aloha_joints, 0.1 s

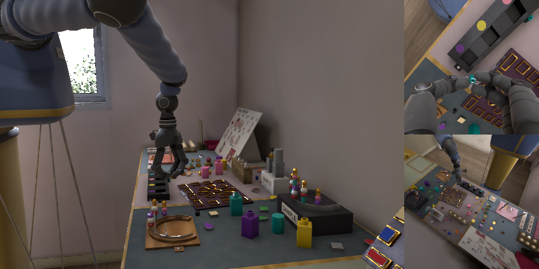R joints 88 60 -112 128 -71 -16 118, 529 -336 79, 1 0 -100, 80 60 1, 3, tips 0 -14 158, 15 14 160, -15 10 159. Torso joints 803. Camera 384 -1392 393, 24 96 -15, 97 -24 -1
[1.529, 1.055, -1.961, 2.230, -1.238, -0.286, 2.065, 0.02, 0.000, -0.014, 0.158, 0.015, 0.014, 0.160, -0.015, 0.010, 0.159, 0.803]

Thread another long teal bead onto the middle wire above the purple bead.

[1.558, 1.163, -1.974, 2.243, -1.247, -0.264, 2.084, 0.01, 0.000, -0.013, 0.158, 0.015, 0.012, 0.159, -0.015, 0.010, 0.159, 0.804]
